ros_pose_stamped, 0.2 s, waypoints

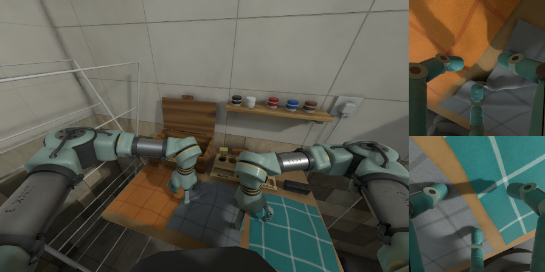R 356 -180 24, -5 -14 -99, -98 -17 8, 85, tips 0 -50 147, 44 25 147, -44 25 147. L 459 63 25, 4 14 -99, 71 -70 -7, 48, tips 0 38 145, 24 -14 143, -27 -15 145. Base. Head -3 33. Camera 115 -6 532, 83 -5 -55, -6 -100 0
right_pose: {position: {x: 0.3563, y: -0.1805, z: 0.0242}, orientation: {x: 0.766, y: -0.639, z: 0.023, w: 0.069}}
right_gripper: {position: 0.0848}
right_thumb: {thumb_x: 0.0000, thumb_y: -0.0503, thumb_z: 0.1469}
right_index: {index_x: 0.0437, index_y: 0.0252, index_z: 0.1468}
right_middle: {middle_x: -0.0436, middle_y: 0.0253, middle_z: 0.1467}
left_pose: {position: {x: 0.4586, y: 0.0625, z: 0.0248}, orientation: {x: -0.922, y: -0.381, z: -0.045, w: 0.056}}
left_gripper: {position: 0.0484}
left_thumb: {thumb_x: 0.0000, thumb_y: 0.0382, thumb_z: 0.1451}
left_index: {index_x: 0.0240, index_y: -0.0136, index_z: 0.1433}
left_middle: {middle_x: -0.0267, middle_y: -0.0155, middle_z: 0.1448}
base: {forward: 0.0000, left: 0.0000, turn_left: 0.000}
head: {pan: -0.058, tilt: 0.579}

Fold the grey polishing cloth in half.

right_pose: {position: {x: 0.3575, y: -0.1780, z: 0.0249}, orientation: {x: 0.766, y: -0.639, z: 0.023, w: 0.069}}
right_gripper: {position: 0.0851}
right_thumb: {thumb_x: 0.0000, thumb_y: -0.0505, thumb_z: 0.1469}
right_index: {index_x: 0.0441, index_y: 0.0253, index_z: 0.1468}
right_middle: {middle_x: -0.0440, middle_y: 0.0254, middle_z: 0.1467}
left_pose: {position: {x: 0.4547, y: 0.0622, z: 0.0285}, orientation: {x: -0.925, y: -0.373, z: -0.045, w: 0.056}}
left_gripper: {position: 0.0953}
left_thumb: {thumb_x: 0.0000, thumb_y: 0.0571, thumb_z: 0.1471}
left_index: {index_x: 0.0490, index_y: -0.0286, index_z: 0.1473}
left_middle: {middle_x: -0.0496, middle_y: -0.0285, middle_z: 0.1468}
base: {forward: 0.0001, left: -0.0002, turn_left: 0.000}
